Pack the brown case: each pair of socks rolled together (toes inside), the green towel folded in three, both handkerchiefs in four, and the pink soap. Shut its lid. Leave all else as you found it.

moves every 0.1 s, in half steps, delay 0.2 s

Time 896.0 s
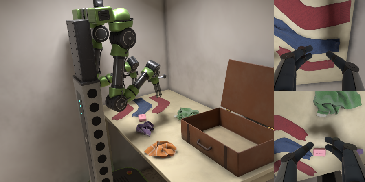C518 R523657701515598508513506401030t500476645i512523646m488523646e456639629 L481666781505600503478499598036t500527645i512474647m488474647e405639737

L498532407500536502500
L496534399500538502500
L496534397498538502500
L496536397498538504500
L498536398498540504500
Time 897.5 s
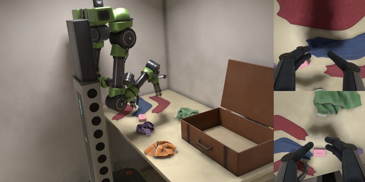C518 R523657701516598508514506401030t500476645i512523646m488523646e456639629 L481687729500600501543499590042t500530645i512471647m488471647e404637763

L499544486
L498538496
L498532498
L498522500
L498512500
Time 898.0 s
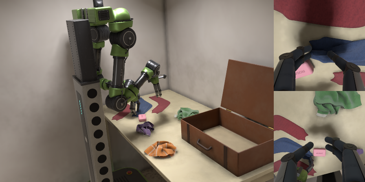C518 R523657701516598508514506401030t500476645i512523646m488523646e456639629 L481696725500600500543500590042t500530645i512471647m488471647e406638763

hold
L500502500
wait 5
Lt500496500i500506500m500505500
hold
Lt500495500m500505500
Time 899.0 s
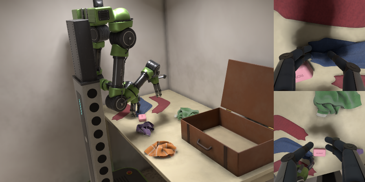C518 R522657701516598508514506401030t500476645i512523646m488523646e456639629 L481699725500600500543500590041t500530645i512471647m488471647e406638763

Lt500496500i500506500m500505500
Lt500496500i500506500m500505500
Lt500496500i500506500m500505500
Lt500496500i500506500m500505500
Lt500496500i500506500m500505500
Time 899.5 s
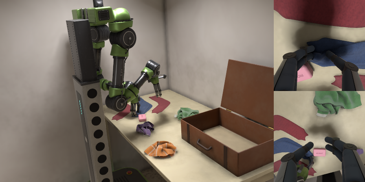C518 R523657701516598508514506401030t500476645i512523646m488523646e456639629 L481699725500600500543500590027t500524645i512481647m488479647e406638763

Lt500496500i500506500m500505500
Lt500496501i500506500m500505500
Lt500496501i500506500m500506500
Lt500495500i500506500m500506500
Lt500494500i500506500m500506500
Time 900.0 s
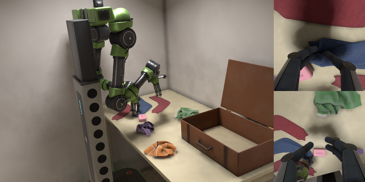C518 R523657701516598508514506401030t500476645i512523646m488523646e456639629 L481699725500600500543500590015t500520646i512489647m488486647e406638763

Lt500494499i500506499m500506499
Lt500494499i500506499m500506499
Lt500494500i500505500m500506500
Lm500505500
Lt500500499m500506500
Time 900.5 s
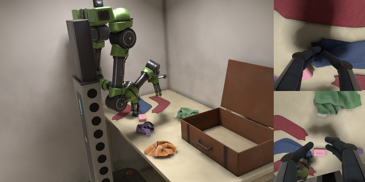C518 R522657701516598508514506401030t500476645i512523646m488523646e456639629 L481699725500600500543500590001t500513645i512497647m488494647e406638763

Lt500493497i500506497m500507497
Lt500486494i500511494m500511494
Lt500482492i500513493m500514493
Lm500514493
hold
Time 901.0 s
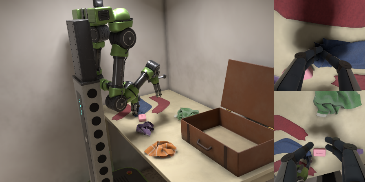C518 R522657701516598508514506401030t500476645i512523646m488523646e456639629 L481699725500600500543500590000t500510645i512502645m488495647e406638763

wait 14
L500490502
L501480506
L503472510
L505468510
L505466510
L505468510
